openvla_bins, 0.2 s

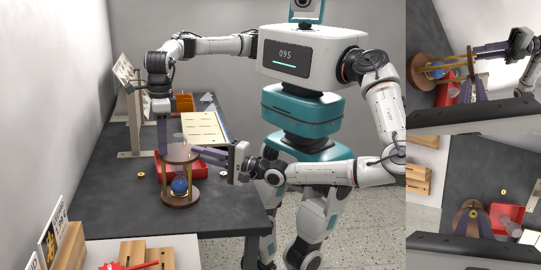R -121 40 1012, 0 91 42, -19 -41 89, 24. L -21 52 1041, -87 -21 44, 0 -91 -42, 10. Base. Camera 645, 0 -91 -42

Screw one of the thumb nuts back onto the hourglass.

128 128 128 128 205 164 0 128 128 128 128 128 128 3 128 128 128
